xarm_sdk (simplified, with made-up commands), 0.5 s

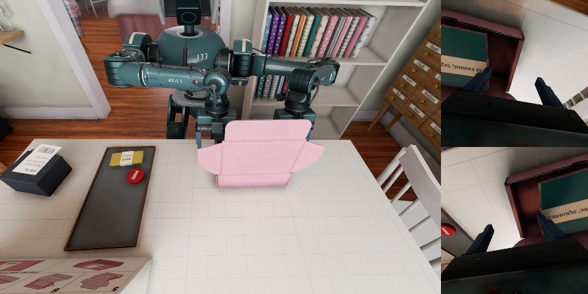R 448 145 109, 20 0 -98, -12 99 -2, 93. L 413 379 108, 21 5 -98, -14 99 2, 93. Base. Camera 882 180 584, -68 -3 -74, -8 100 3
right.set_servo_cartesian([447.9, 144.6, 109.0, -178.6, 11.6, -173.0])
right.set_gripper_position(715)
left.set_servo_cartesian([413.2, 379.3, 108.2, 178.8, 12.6, -172.2])
left.set_gripper_position(717)
base.move(0.0, 0.0, 0.0)

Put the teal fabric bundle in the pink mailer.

right.set_servo_cartesian([453.8, 154.3, 45.0, -180.0, 11.8, -172.8])
right.set_gripper_position(732)
left.set_servo_cartesian([421.7, 376.4, 44.5, 180.2, 12.3, -172.5])
left.set_gripper_position(734)
base.move(0.0, 0.1, 0.0)
